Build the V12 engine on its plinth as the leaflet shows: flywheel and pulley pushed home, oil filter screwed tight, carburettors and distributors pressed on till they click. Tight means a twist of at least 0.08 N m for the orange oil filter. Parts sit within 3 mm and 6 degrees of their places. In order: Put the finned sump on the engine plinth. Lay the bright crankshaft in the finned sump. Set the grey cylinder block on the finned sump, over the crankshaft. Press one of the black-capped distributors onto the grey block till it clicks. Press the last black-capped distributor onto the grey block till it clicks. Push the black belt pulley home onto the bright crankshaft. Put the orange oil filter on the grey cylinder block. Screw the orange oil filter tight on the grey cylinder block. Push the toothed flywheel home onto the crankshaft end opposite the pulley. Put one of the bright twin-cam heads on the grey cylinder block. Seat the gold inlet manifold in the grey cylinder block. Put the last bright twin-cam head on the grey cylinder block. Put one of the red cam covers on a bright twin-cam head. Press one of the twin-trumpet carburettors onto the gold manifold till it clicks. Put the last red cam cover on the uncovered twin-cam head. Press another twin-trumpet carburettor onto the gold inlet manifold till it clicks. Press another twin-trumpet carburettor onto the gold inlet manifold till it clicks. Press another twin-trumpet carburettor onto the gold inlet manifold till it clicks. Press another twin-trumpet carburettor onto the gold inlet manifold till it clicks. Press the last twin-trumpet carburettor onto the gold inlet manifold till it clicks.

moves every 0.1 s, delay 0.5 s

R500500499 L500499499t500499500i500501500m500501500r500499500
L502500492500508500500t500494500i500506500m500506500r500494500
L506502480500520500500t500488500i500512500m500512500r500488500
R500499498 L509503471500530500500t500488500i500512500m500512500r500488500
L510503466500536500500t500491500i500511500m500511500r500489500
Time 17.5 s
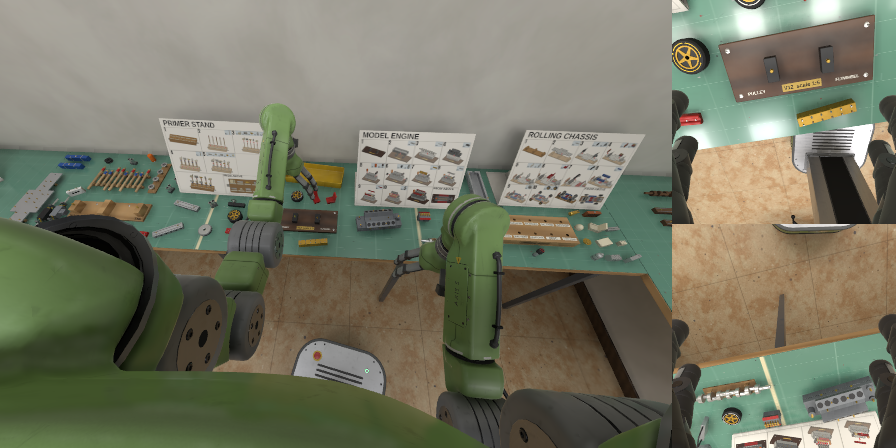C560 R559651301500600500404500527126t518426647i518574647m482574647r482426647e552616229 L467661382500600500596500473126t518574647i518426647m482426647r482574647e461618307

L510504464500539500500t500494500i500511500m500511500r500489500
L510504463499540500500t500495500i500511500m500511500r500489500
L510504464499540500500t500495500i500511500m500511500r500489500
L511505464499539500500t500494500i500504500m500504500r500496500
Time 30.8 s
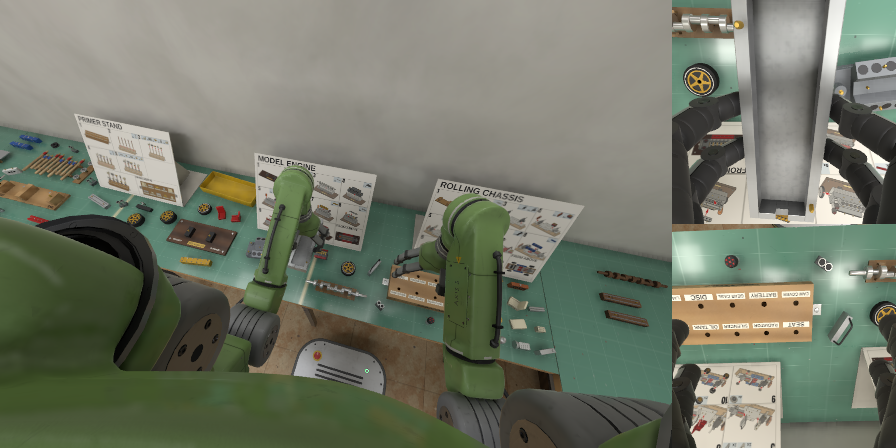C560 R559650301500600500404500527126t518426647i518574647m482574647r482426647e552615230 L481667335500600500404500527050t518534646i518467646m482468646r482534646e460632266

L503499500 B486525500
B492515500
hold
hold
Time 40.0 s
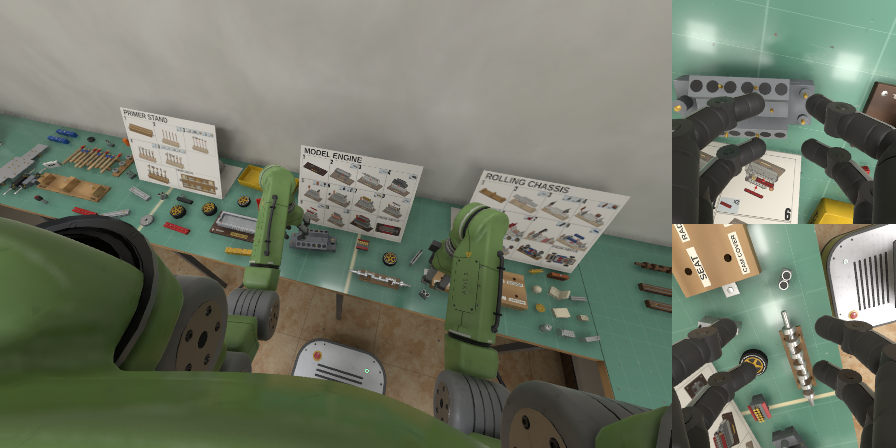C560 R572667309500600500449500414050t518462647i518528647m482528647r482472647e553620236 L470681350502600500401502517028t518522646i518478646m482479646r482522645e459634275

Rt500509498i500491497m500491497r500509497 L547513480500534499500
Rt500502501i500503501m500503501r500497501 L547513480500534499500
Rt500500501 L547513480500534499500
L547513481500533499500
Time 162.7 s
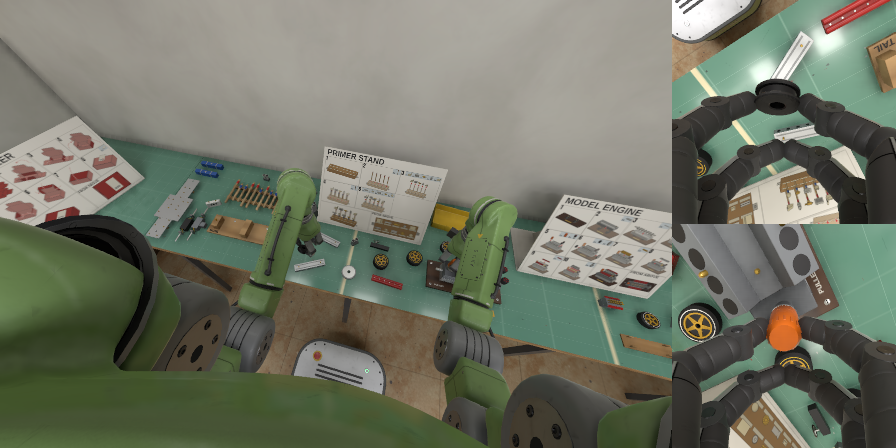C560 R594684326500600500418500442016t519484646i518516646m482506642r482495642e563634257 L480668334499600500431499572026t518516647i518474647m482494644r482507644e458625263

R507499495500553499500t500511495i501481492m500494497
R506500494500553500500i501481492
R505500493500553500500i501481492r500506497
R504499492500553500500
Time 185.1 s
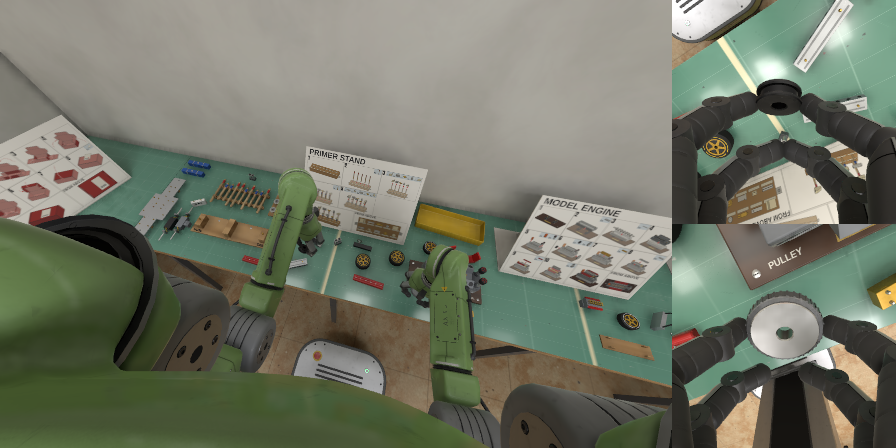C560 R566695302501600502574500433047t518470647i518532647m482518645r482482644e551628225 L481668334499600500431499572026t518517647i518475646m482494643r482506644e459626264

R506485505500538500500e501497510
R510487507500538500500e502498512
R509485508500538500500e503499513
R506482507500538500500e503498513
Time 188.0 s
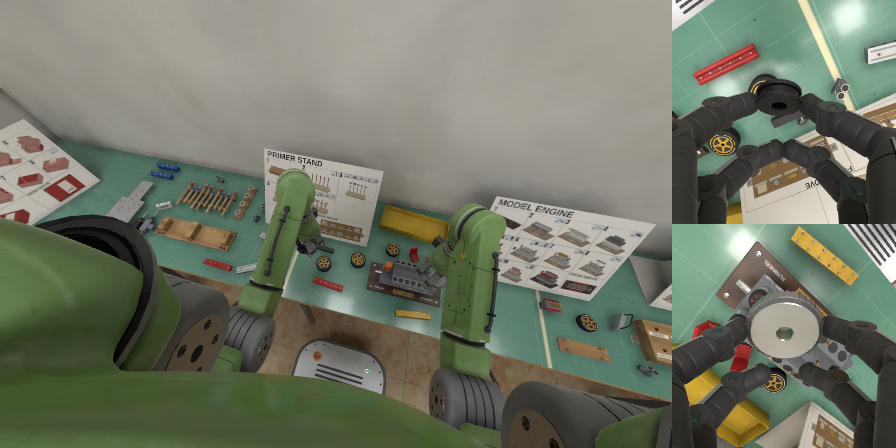C560 R570668308500600499413500452047t518470647i518532647m482518645r482482644e551625236 L479668334499600500431499572026t518517647i518475646m482494643r482506644e456626263

hold
hold
L506505498496490502500
L517512498491479503500
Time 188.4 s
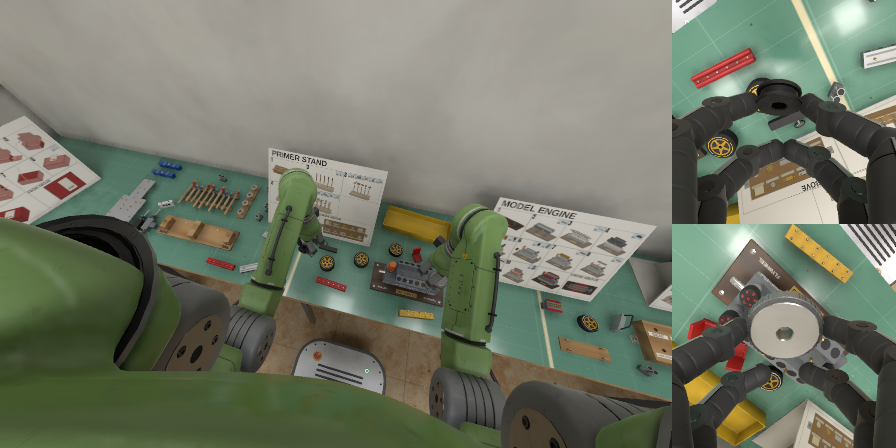C560 R572668309501600499412500452047t518470647i518532647m482518645r482482644e554625237 L482668334499600500431500572026t518517647i518475646m482494643r482506644e460626264

L525516498487472503500t500489496i500515496m500508497r500493497
L528517497485469502500t500487494i500518494m500511495r500490495
L527518496485468501500t500485494i500521493m500514494r500487494
L525518496485467499500t500483493i500524491m500516492r500485492
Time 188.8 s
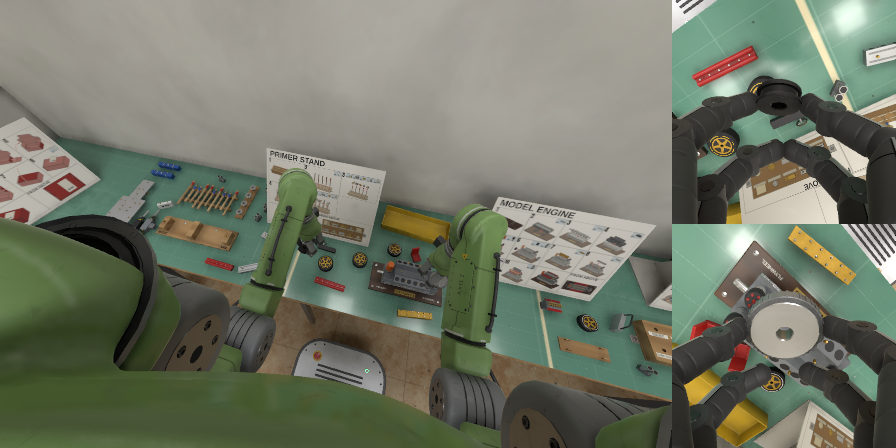C560 R572668309501600499412500452047t518470647i518532647m482518645r482482644e553625237 L481668334499600500431499572026t518517647i518475646m482494643r482506644e458626263

L524518495485467496500t500482492i500527489m500518490r500482490
L524519495486467494500t500480490i500530487m500520488r500480488
L524519495487467493500t500480491i500530488
L524519495487467491500i500529488
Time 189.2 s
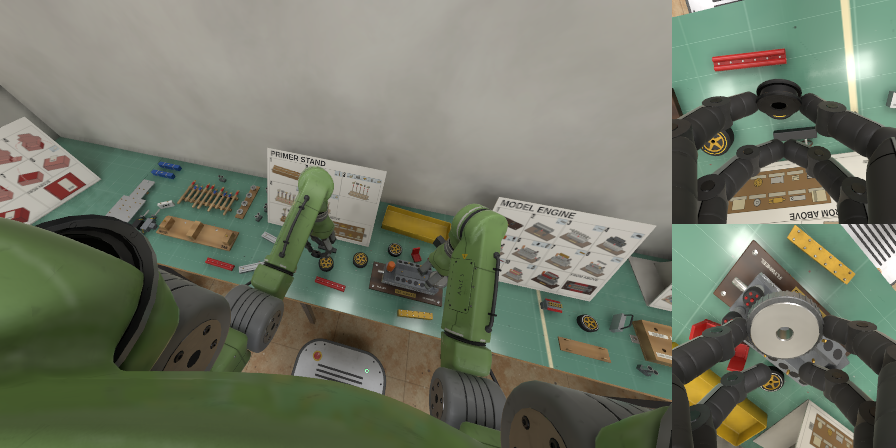C560 R572668309501600499412500452047t518470647i518532647m482518645r482482644e553625237 L490675333498598481409506541026t518517647i518475646m482494643r482506644e463620273

L524519495488467489500e493514495
Re500500501 L525519494490466488500e491518486
L524520493492466487500
L523519493493467486500
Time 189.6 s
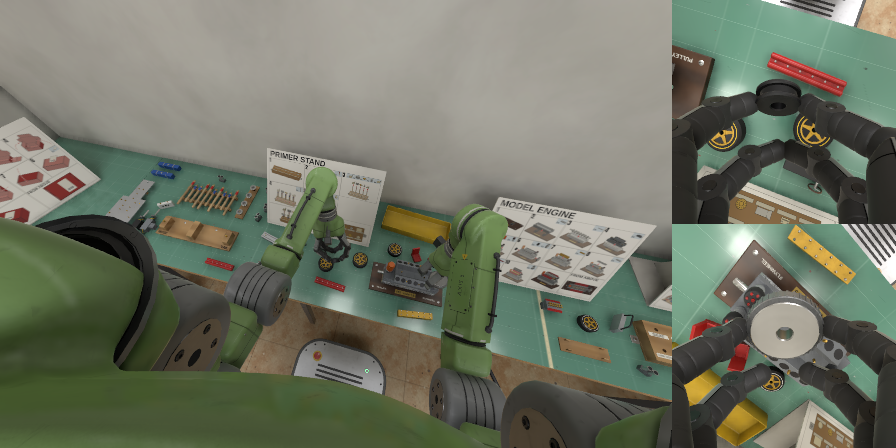C560 R572668308501600499412500452047t518470647i518532647m482518645r482482644e553625236 L502683330515591462401512491025t518516646i518475646m482495643r482506643e466617282

L523519493495469485500
L522518493497471486500
L517516494499477490500
L513513495500484493500
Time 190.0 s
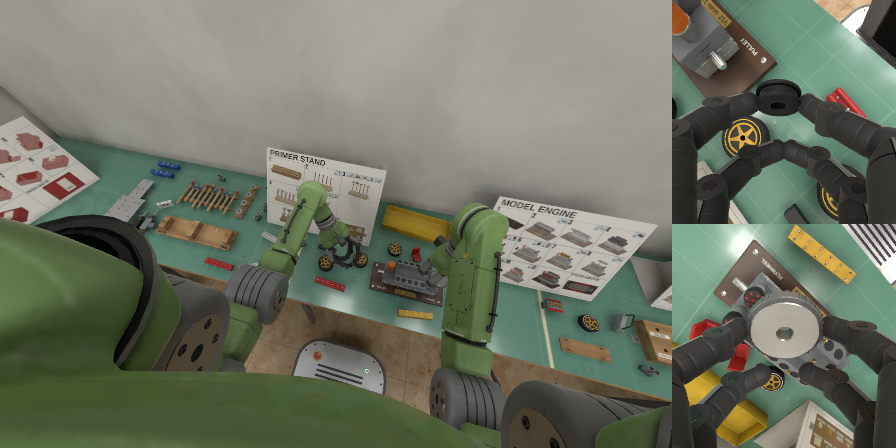C560 R572667308501600499412500452047t518470647i518532647m482518645r482482644e553624236 L515691328550578462424519438025t518516646i518475646m482495643r482506643e463622278

L511513496501492496500
L508514497
L505509498
Lt500483492i500526490m500516491r500483491
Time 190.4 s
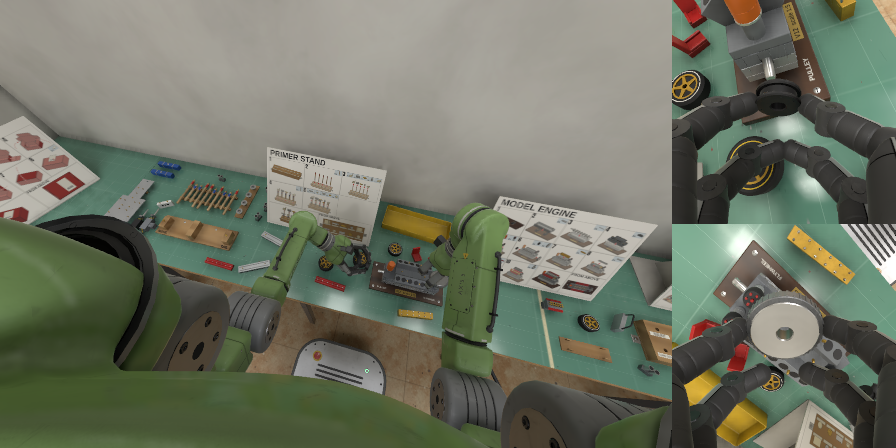C560 R572667309501600499412500452047t518470647i518532647m482518645r482482644e553624237 L525697327574565481457523412025t518516646i518475646m482495643r482506643e460627270

Lt500489496i500517495m500508496r500492496
Lt500492497i500513496m500505498r500495498
Lt500491497
hold
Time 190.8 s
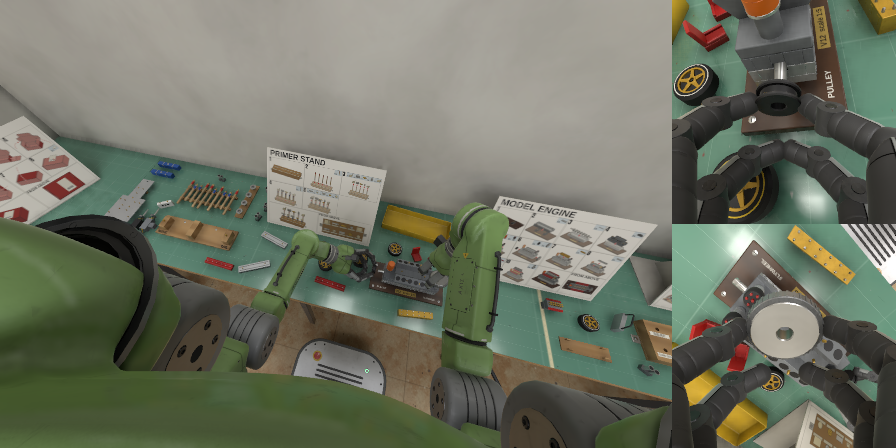C560 R572667309501600499412500452047t518470647i518532647m482518645r482482644e553624237 L530703326580560492472524407025t518516646i518475646m482495643r482506643e459631266

L500500499500500499500
L502501499500499498500
L504501499500499498500
L505500498
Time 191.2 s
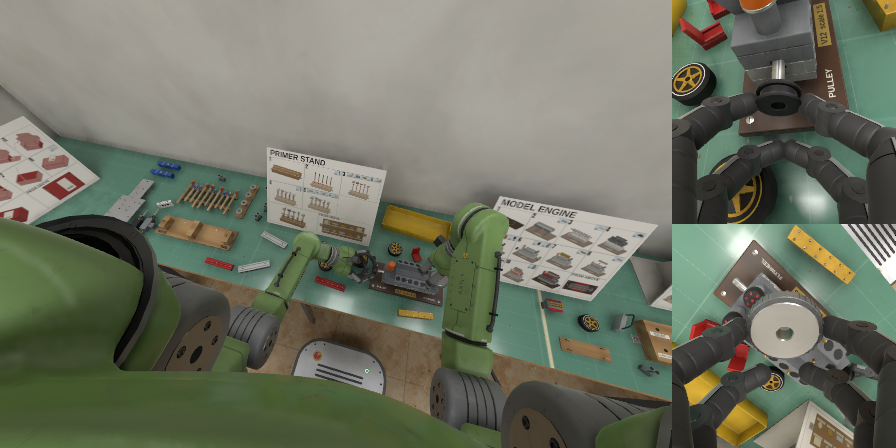C560 R572667309501600499412500452047t518470647i518532647m482518645r482482644e553624237 L531704325580560492472525407026t518517646i518475646m482495643r482506644e459631265

L505499497
L505499497
L505499497
L505500498
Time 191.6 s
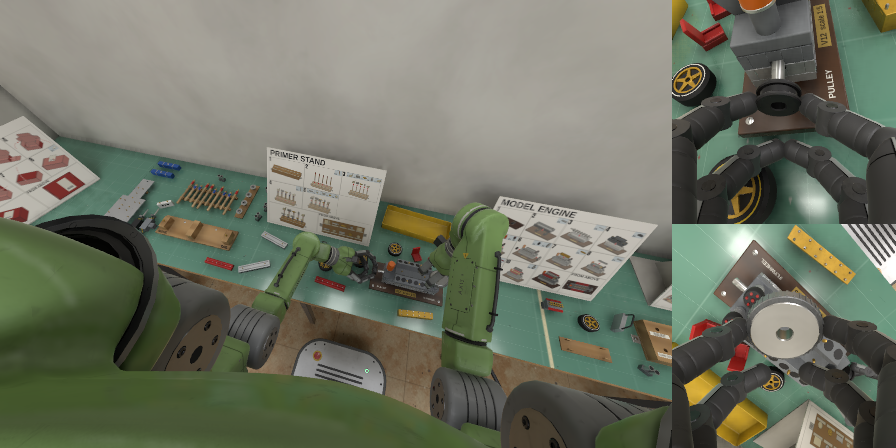C560 R572667309501600499412500452047t518470647i518532647m482518645r482482644e553624237 L531704325580559493473525407026t518517647i518475646m482495644r482507644e459631265

L505500498
L505499498
L505499497
L505499497
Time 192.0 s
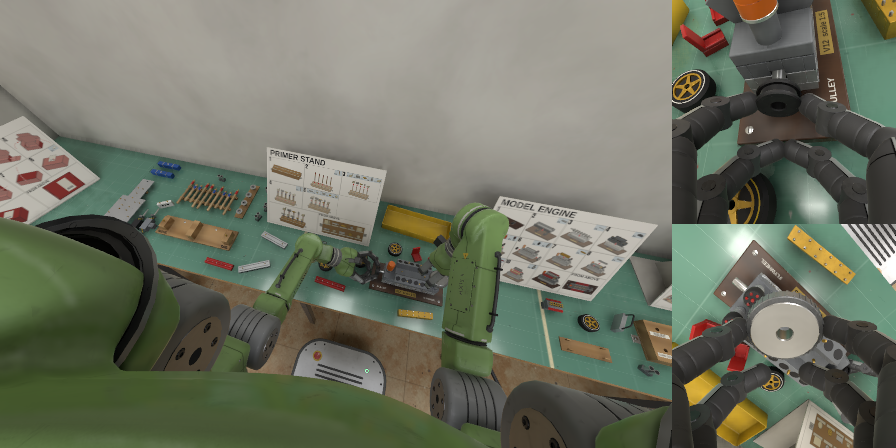C560 R572667309501600499412500452047t518470647i518532647m482518645r482482644e553624237 L534704325581558493473525407026t518517647i518475646m482495644r482507644e460631265

L503500498
L500499499i500514496m500507497r500493497
Lt500488496i500517495m500509496r500491496
hold
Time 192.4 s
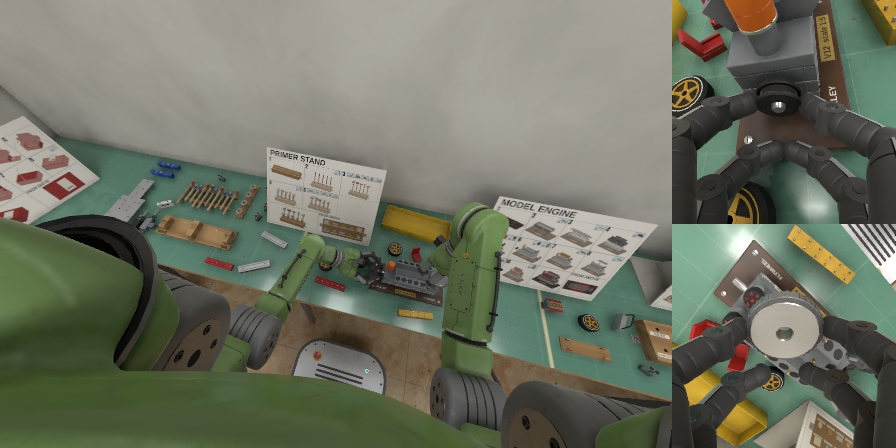C560 R572667309501600499412500452047t518470647i518532647m482518645r482482644e553624237 L536705324581558493473525407026t518517647i518475646m482495644r482507644e460632265

hold
hold
hold
Lt500490496i500515496m500508497r500492497
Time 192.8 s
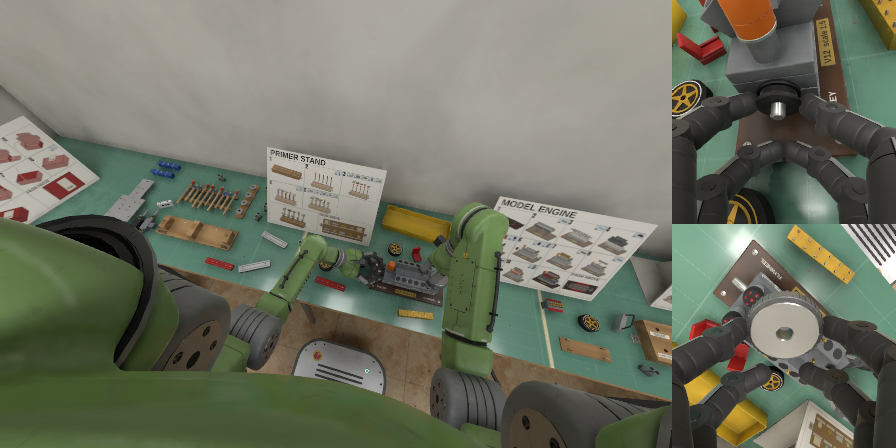C560 R572667309501600499412500452047t518470647i518532647m482518645r482482644e553624237 L537704323581558493473525407026t518517647i518475646m482495644r482507644e460632265

Lt500495498i500507498m500504498r500496498
Lt500501500i500499500m500499500r500501500
L500500499t500501500
Lt500502500i500498500m500498500r500502500
Lt500502500i500498500m500498500r500502500
Lt500504500i500496500m500496500r500504500
Lt500510499i500489500m500483501r500516501
Lt501513499i500486500m500481502r500518502
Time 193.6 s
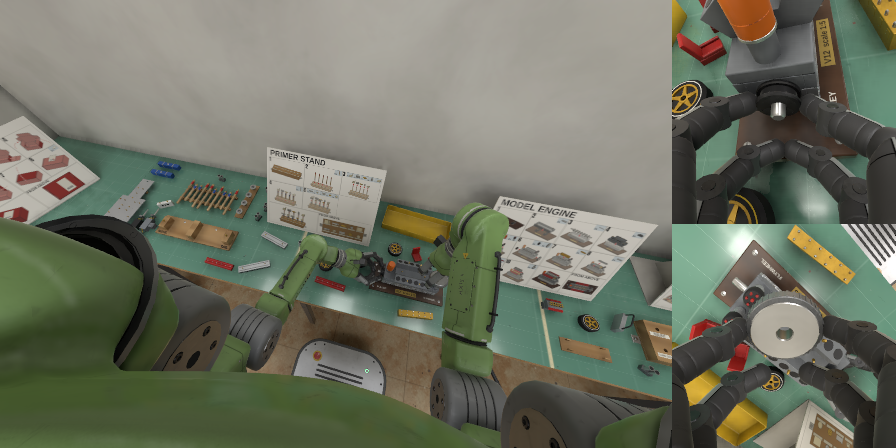C560 R572667309501600499412500452047t518470647i518532647m482518645r482482644e553624237 L537705323581558493473526407029t518518647i518473646m482493644r482508644e460632265

Lt501509500i500486500m500483502
Lt500502500i500491500r500510501
L500500500i500501501r500509502
L500500502t500498500i500506500r500509502
L500500501i500508500r500509502
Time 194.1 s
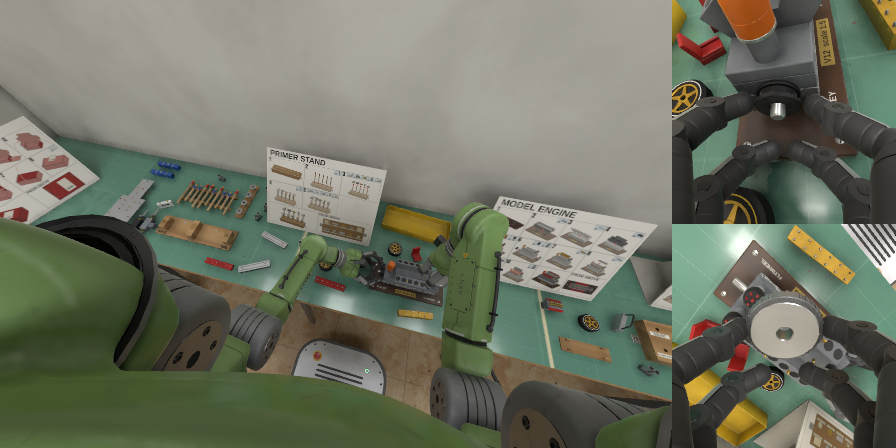C560 R572667309501600499412500452047t518470647i518532647m482518645r482482644e553624237 L537705323581558493473525407041t518525646i518468646m482485645r482516645e460632265

Li500507500r500508502
Li500506500r500508501
Li500506500m500499500r500509502
Li500505500
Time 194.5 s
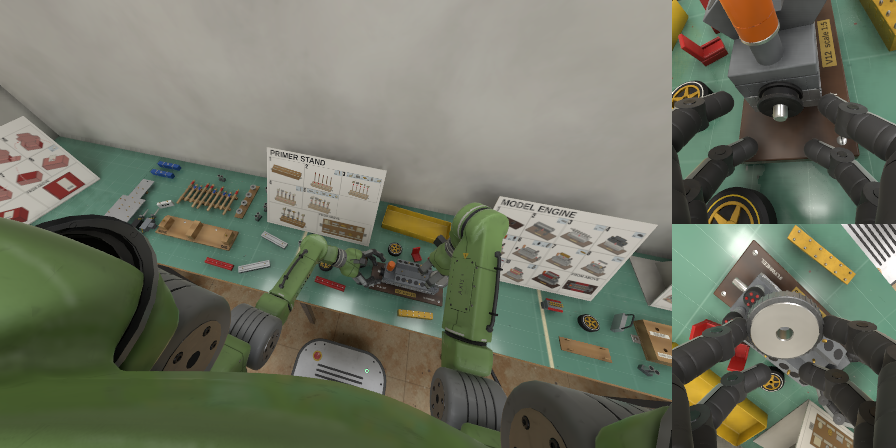C560 R572667309501600499412500452047t518470647i518532647m482518645r482482644e553624237 L537704324581558493473526407057t518530646i518458646m482472646r482524645e460632266

R496500501501508500500 L493493498
R490500505502520501500 L483482497r500509502
R485500508503529501500 L473474500501506506500r500501500
R482501509504534501500 L466471504502514514500i500501500r500498499
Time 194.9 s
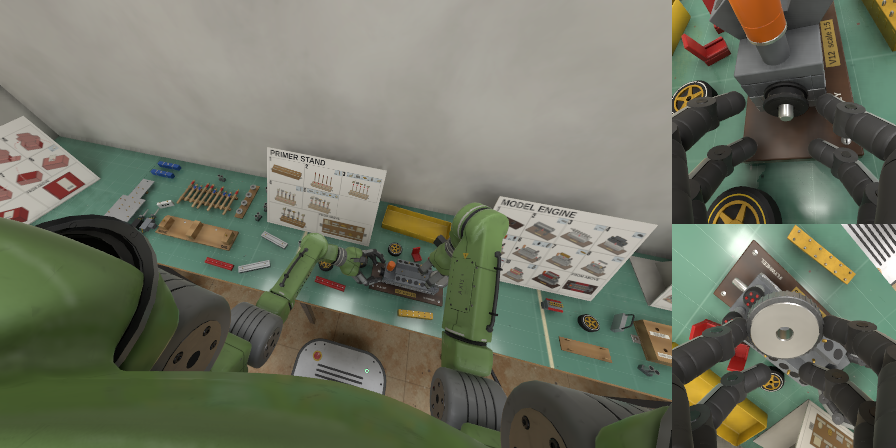C560 R572667309501600499412500452047t518470647i518532647m482518645r482482644e553624237 L537704325581558493473526407046t519529646i518467647m482472646r482527646e460632266

R481502510505536501500 L461471508504520520500t500497500i500503500m500502500r500493499
R482502511505537501500 L458472509505523522500r500494499
R482501510505537500500 L456471510507523523500i500502500r500494499
R481501510504537499500e499507503 L456471509510524523500t500498500i500505499m500504500r500496499e504486512
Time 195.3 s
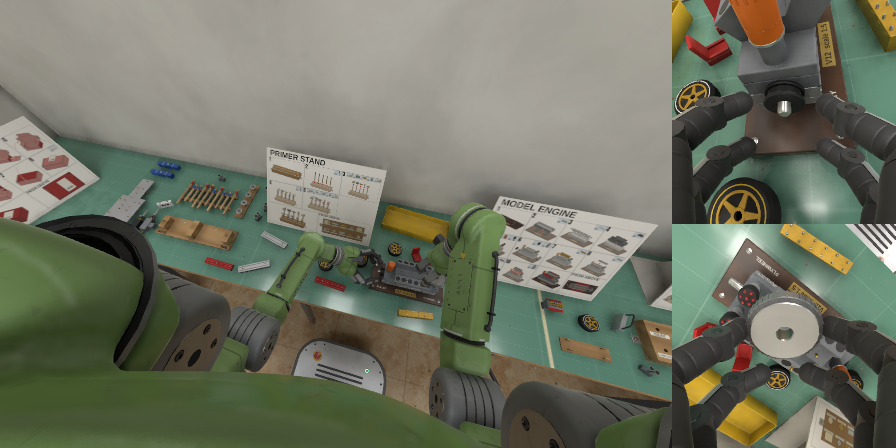C560 R569667310500600501405500470047t518470647i518532647m482518645r482482644e553627237 L532699324580559492472525407042t519529646i518471647m482471646r482535648e458629263

R480501510504536499500e498500503 L456471507512524523500t500501500i500499500m500500501r500498500e503495506
R481501509504536498500e498498501 L456471507513524522500t500501500i500499500e501498500
R483501508504534498500e498497503 L458473507514523520500t500501500m500499500e500499495
R485502508503530498500 L460474506515522517500e498501490
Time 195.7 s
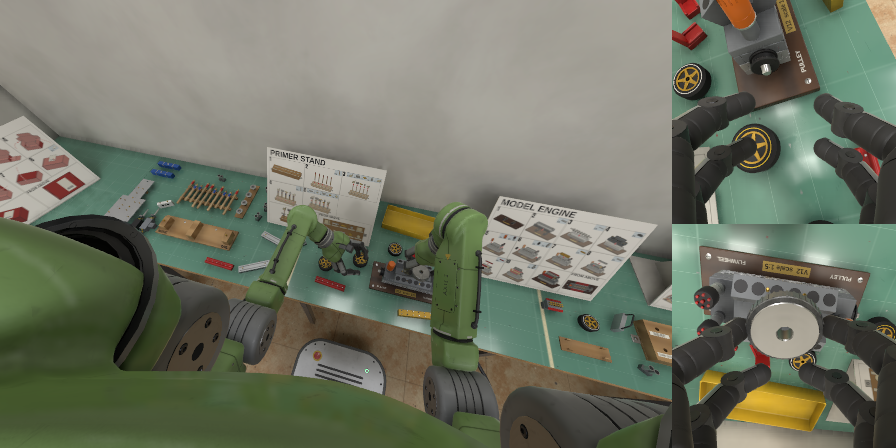C560 R562668315502600508403500523047t518470647i518532647m482518645r482482644e553633239 L515688327556580478441520421037t519527646i518473647m482473646r482529647e460621269

R489505506502522498500 L465478505514519514500
R493507504501513499500 L472483503511515511500
R496511501501507500500 L483489502507509507500
R498514500 L493495500
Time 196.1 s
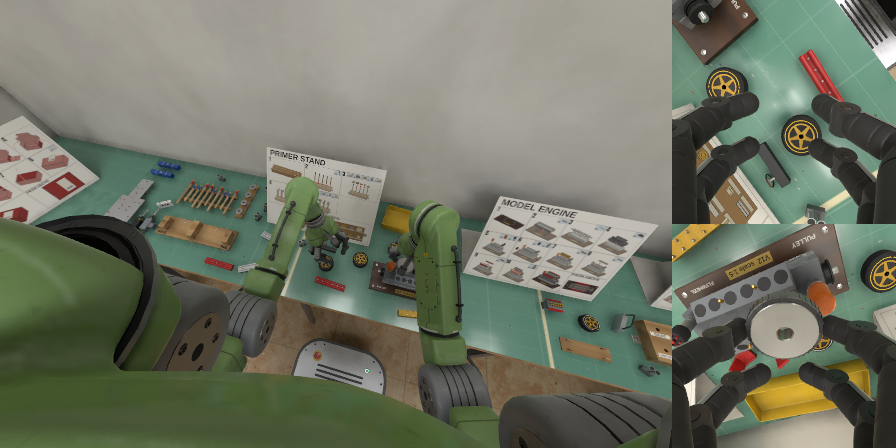C560 R554669319509599510424500565047t518470647i518532647m482518645r482482644e551633240 L498677331525595480417511446037t519527646i518474646m482474647r482527646e460619269

R500511499
L500500499500501501500
hold
hold
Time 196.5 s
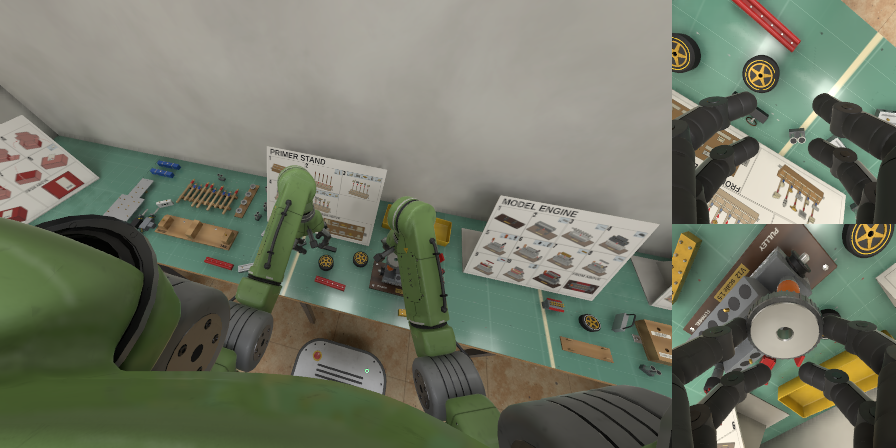C560 R550671323515598509451500587047t518470647i518532647m482518645r482482644e550634244 L481667334502600498404501473038t519527646i518473646m482474646r482527647e459620263

R500503499
R500505499
R500504499
hold
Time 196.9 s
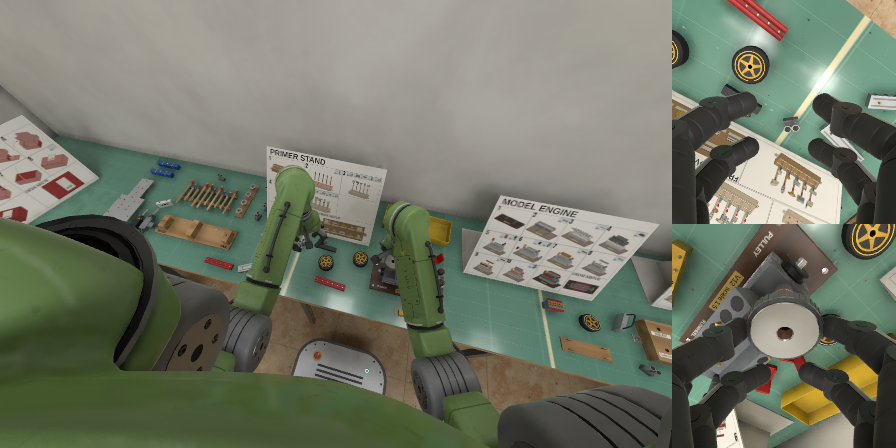C560 R549675323515598509452499588047t518470647i518532647m482518645r482482644e550635244 L480666334500600499403499475038t519527646i518473646m482474646r482527647e458620263

hold
Rt500507499i500490498
Rt500502500i500497500
Rt500499500i500501500m500501500r500499500
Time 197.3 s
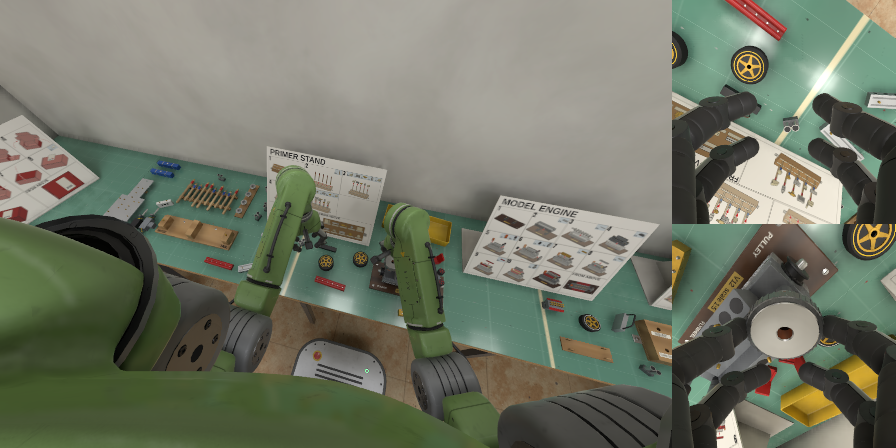C560 R549676323515598509452499588047t518470647i518532647m482518645r482482644e550636244 L480666334500600499403499475038t519527646i518473646m482474646r482527647e458620263

Rt500499500i500501500m500502500r500498500
Rt500498500i500502500m500503500r500497500
Rt500498500i500502500m500503500r500497500
Rt500495500i500505500m500508501r500492501
Rt500493500i500508500m500516502r500484502
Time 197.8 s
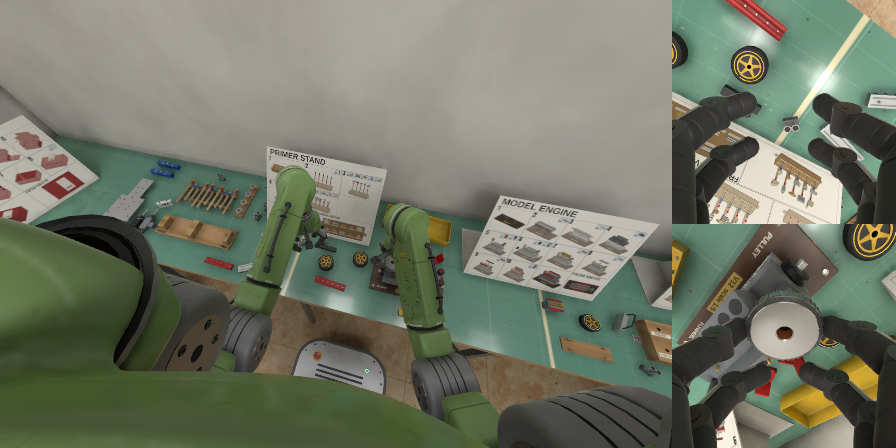C560 R549677323515598509452499588048t518469647i518533647m482518645r482482644e550636243 L480666334500600499403499475038t519527646i518473646m482474646r482527647e458620263

Rt500495499i500505499r500485502
Ri500501499m500511501r500488501
hold
Ri500498500m500503500
hold
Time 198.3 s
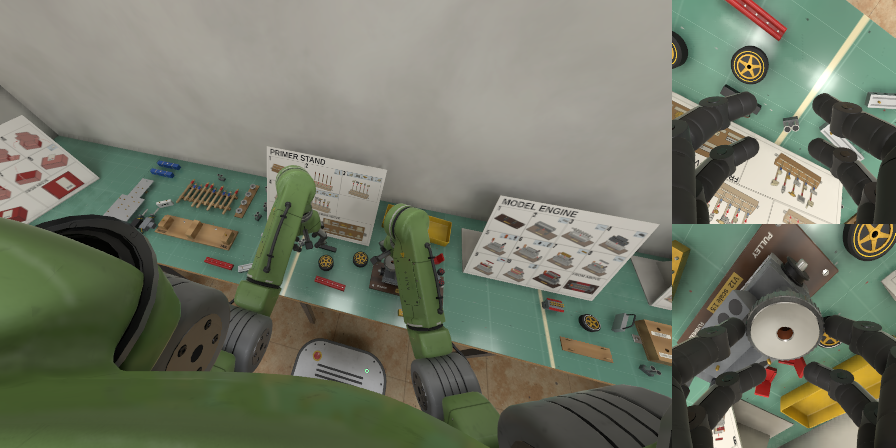C560 R549677323515598509452499588059t518464647i518538647m482527646r482474645e550636243 L480666334500600499403499475038t519527646i518473646m482474646r482527647e458620263

hold
R499498498503500494500
R498498498507500487500
R497498497510500483500
R495497497512500480500
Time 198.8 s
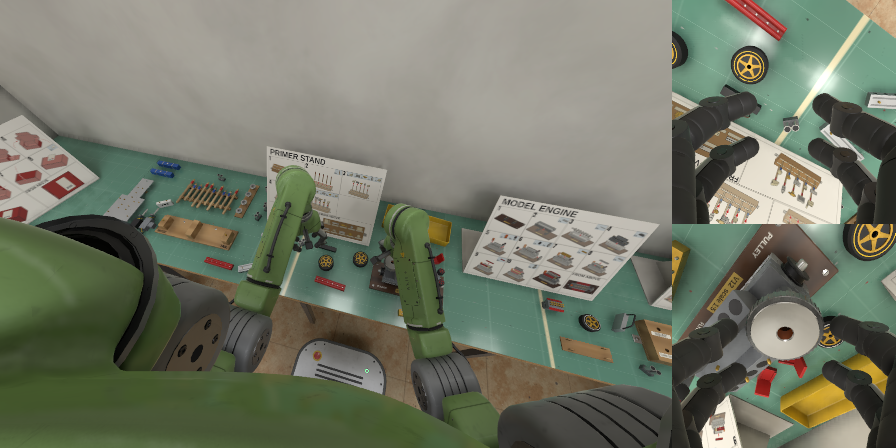C560 R549677323515598509452499588062t518461646i518539646m482538647r482462646e550636243 L480666334500600499403499475038t519527646i518473646m482474646r482527647e458620263

R495497497513500477500
R495497497514500476500
R495498496514500476500
R495499496514500476500
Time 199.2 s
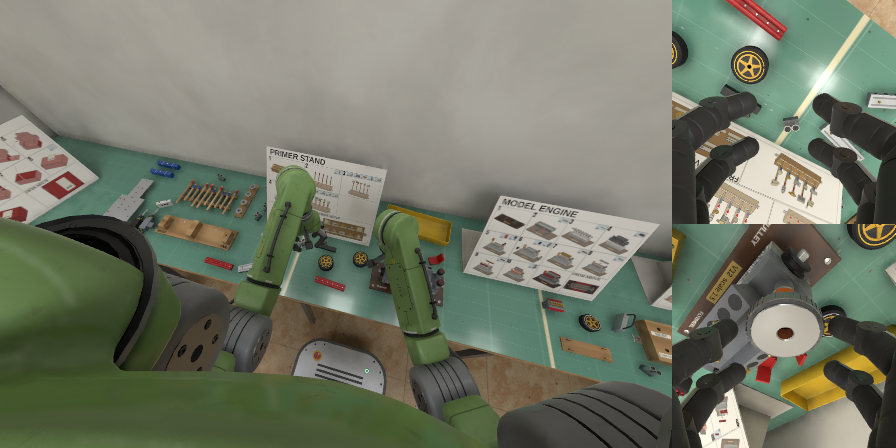C560 R549676323530594517452499588062t518461646i518539647m482538647r482462646e549637240 L480666334500600499403499475038t519527646i518473646m482474646r482527647e458620263

R495501497513500477500
R496501497512500478500
R496500497510500481500
R497500497508500485500
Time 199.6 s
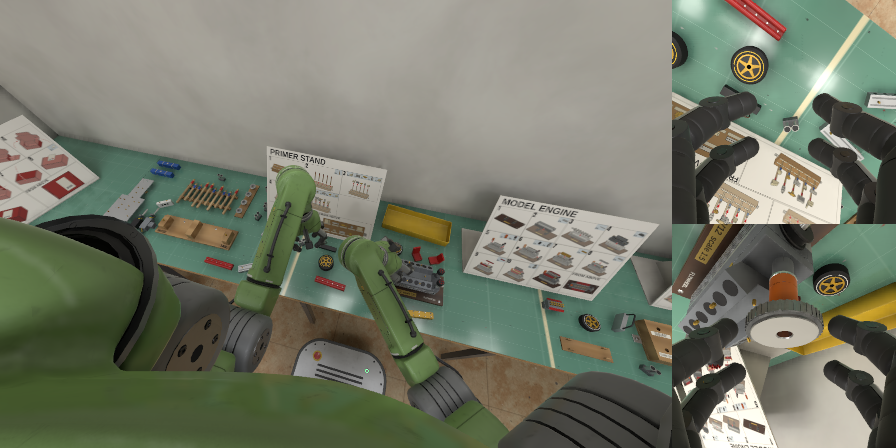C560 R548674322557576532452499588061t518461646i518539647m482538647r482462646e549639236 L481666334500600499403499475038t519527646i518473646m482474646r482527647e459620263

R499500498505500492500
R500500499
hold
R500500498500500500500
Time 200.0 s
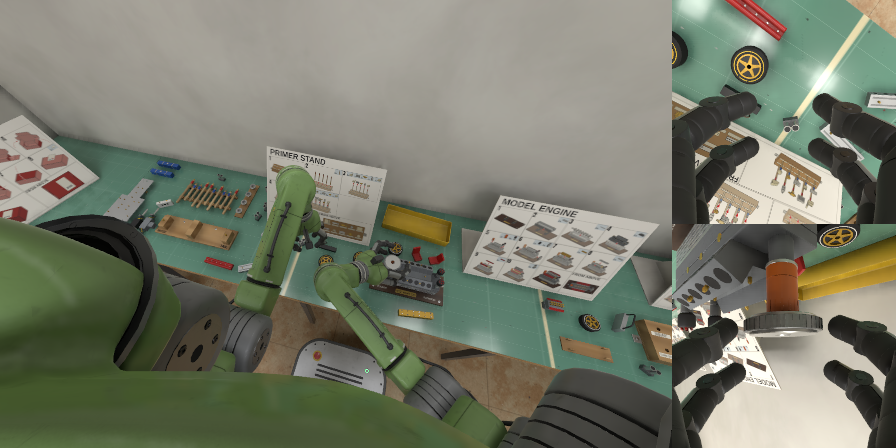C560 R547674322578546543452500588061t518461646i518538647m482538647r482462646e548641236 L481666334500600499403499475038t519527646i518473646m482474646r482527647e459620263

hold
hold
R501500499
R502500499t500503500i500497500m500497500r500503500
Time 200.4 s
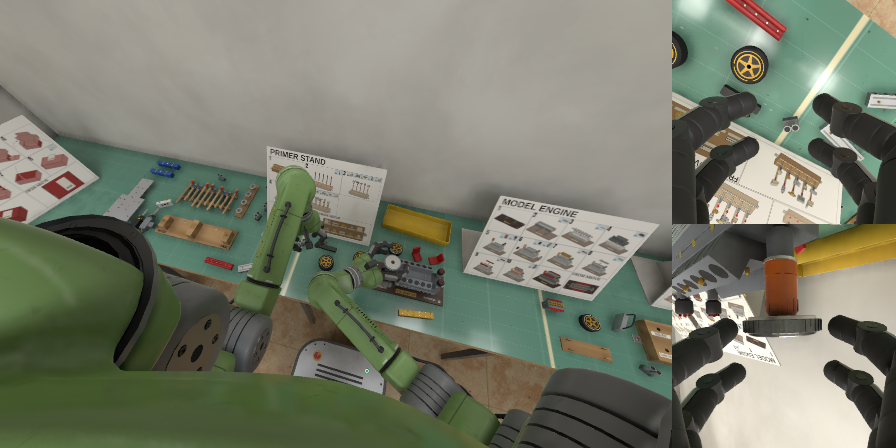C560 R546674321582535545452500588061t518461646i518538647m482538647r482462646e547642237 L481666334500600499403499475038t519527646i518473646m482474646r482527647e459620263

Rt500508500i500492500m500492500r500508500
Rt500512500i500488500m500488500r500512500
Rt500512500i500488500m500488500r500512500
Rt500501500i500496500m500488500r500511500
Rt500498500i500500499m500488500r500511501
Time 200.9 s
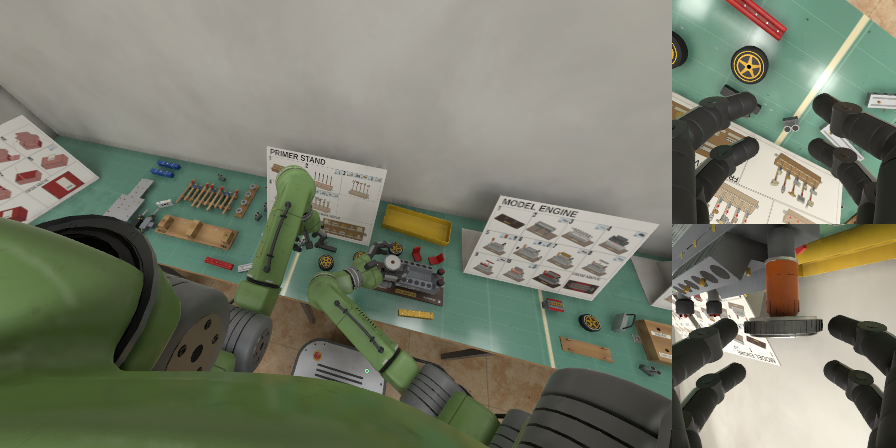C560 R546674321582535545452500588061t518461646i518538647m482538647r482462646e547642237 L481666334500600499403499475038t519527646i518473646m482474646r482527647e459620263

Ri500500499m500488500r500511500
Rt500506499i500495499m500498499r500502499
Rt500512497i500486497m500493496r500506496
Rt500516496i500478495m500488494r500511494
